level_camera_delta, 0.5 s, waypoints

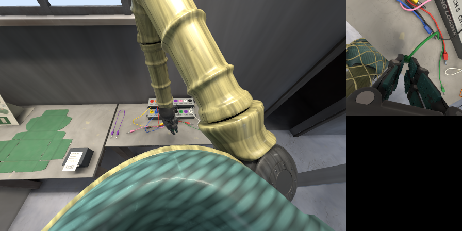R 3 713 386, 16 99 4, 79 -15 59, 13. Base. Head -30 54. Camera 835, 0 81 58, 100 0 0

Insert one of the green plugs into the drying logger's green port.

R543475609526514527487 B500500500 E501499
